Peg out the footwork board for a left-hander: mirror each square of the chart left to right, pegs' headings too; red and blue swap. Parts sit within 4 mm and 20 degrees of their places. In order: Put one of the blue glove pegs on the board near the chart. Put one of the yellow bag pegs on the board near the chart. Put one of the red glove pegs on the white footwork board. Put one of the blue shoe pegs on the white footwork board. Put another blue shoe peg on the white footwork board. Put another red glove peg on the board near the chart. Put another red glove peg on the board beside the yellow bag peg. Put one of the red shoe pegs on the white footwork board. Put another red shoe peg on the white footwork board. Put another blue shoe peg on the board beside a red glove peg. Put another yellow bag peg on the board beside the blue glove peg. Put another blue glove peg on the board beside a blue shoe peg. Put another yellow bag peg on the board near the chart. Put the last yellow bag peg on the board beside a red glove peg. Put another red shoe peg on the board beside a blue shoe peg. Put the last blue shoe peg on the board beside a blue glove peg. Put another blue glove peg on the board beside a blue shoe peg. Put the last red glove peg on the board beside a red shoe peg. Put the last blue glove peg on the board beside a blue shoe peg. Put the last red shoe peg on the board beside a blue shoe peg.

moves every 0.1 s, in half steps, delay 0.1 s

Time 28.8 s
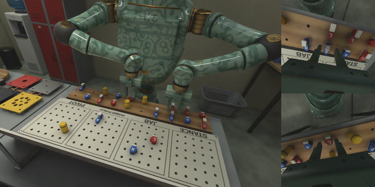C536 R493617403500600500597500475042e425538400 L549614376500600500597500475043e614529372

R501520498 L497520501
R499524497 L500524500
R498520499 L502522501
R500512500
L499502502
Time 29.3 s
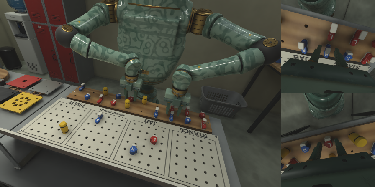C536 R493622402500600500597500475042e426542401 L549619376500600500597500475043e613532371

hold
L500500500
R499500502500500500460 L500500500500500500460
R499500502500500500460 L500500500500500500460
R502500501500500500460 L500500500500500500472
R502498501500500500490
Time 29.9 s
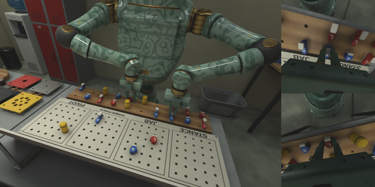C536 R493622402500600500597500475026e426542401 L549619376500600500597500475014e613532371

R500498500500500500490
R500500500500500500490
R500500500
hold
R499496502 L502496501
R499482502 L502482501
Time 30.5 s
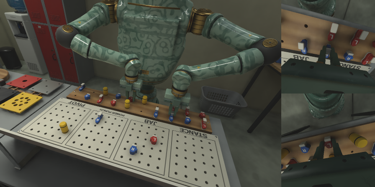C536 R493622402500600500597500475026e426541401 L549619376500600500597500475014e613532371

R500466500 L500470500
R499452494 L501470494
R496444488 L504476486
R487440464 L507482474e508480502
R478440440 L510486461e510482504
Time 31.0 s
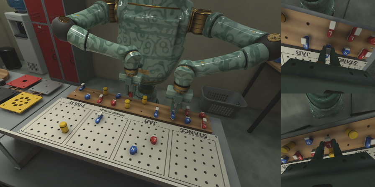C536 R492609398500600500597500475026e423531399 L550613372500600500597500475014e615528372

R471454421 L510490457e510488504
R469472413 L510494457e510492504
R468486407 L512496458e505496503
R467496405 L513496456e503494502
R465504404 L511498455499500502500
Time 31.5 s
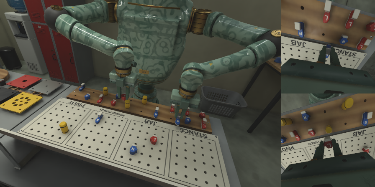C536 R484602375500600501597500475026e419526401 L553611361500600500597500475014e617525373

R464512405 L511500455
R468518407497500501500 L512502458
R468522407 L512502458
R467526409 L512502458
R467532412 L510504457
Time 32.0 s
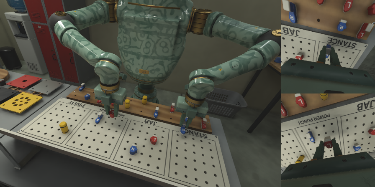C536 R474606349500600501597500475026e425532398 L556612349499600500597501475014e617526373

R470538418 L510508461
R476540429 L509512466
R482540449 L507514476
R488536469 L504512486
R495522485 L500506496
